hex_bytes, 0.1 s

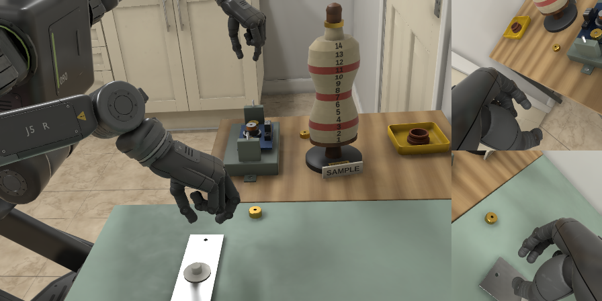R -78 450 622, -1 100 1, 100 1 4, 27, tips 15 26 124, 24 69 125, 6 68 125, -10 41 66, -21 39 60. L 16 379 1168, 0 100 0, -80 0 60, 17, tips 15 -24 125, 15 -69 125, 6 -43 74, -10 -40 66, -21 -39 60. Base. Camera 518, -5 48 88, 99 10 0

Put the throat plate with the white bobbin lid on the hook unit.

7427D08297FB7FE87CCA18007F1800800800800800800800800800800800800800800800800800800800D40800800800800800800800800800800800800800800800800800800
